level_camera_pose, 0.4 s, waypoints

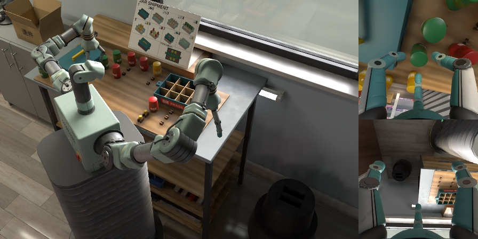R 80 1065 1027, 0 100 0, -53 0 85, 142, tips 0 -82 147, 71 41 147, -71 41 147. L -511 1352 1787, 0 100 0, 96 0 28, 61, tips 0 39 147, 33 -19 147, -33 -19 147. Base. Camera 2340, -2 72 70, 100 2 0
R520766507500600500447500585142t500500500i500500500m500500500 L372838697500600500596500528061t500500500i500500500m500500500 B500500500

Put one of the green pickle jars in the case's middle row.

L373844697500600500596500528070t500504500i504497500m496497500
